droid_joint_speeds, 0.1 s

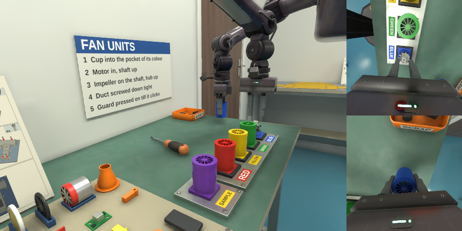R joints 88 42 -116 96 -62 -5 -47, 464 -214 61, 0 0 -100, 17 -98 0, 51. L joints 90 -8 -112 103 -68 -5 109, 286 -90 99, 0 -1 -100, 100 0 0, 26. Torso joints 796. Base. Camera 115 636 281, 57 -78 -25, -81 -58 -4

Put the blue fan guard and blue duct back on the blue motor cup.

[0.41, 0.16, 0.16, 0.44, -0.41, 0.19, -0.08, 0.59, 0.21, 0.56, 0.14, 0.55, -0.11, 0.07, -0.03, 0.77, -0.008, 0.000, 0.000, 0.00]
